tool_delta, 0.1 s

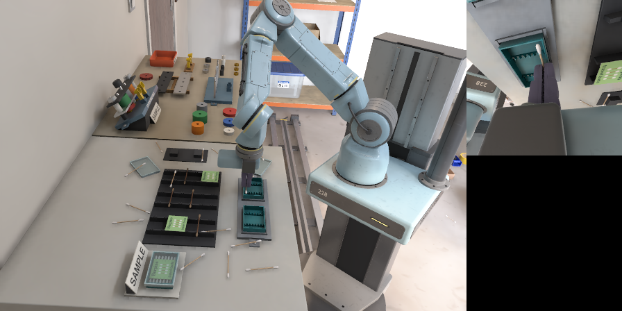R 65 603 807, 0 100 1, -100 0 3, 1. Camera 639, 3 54 84, 100 -5 0

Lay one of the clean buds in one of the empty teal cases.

R500500500500500500515
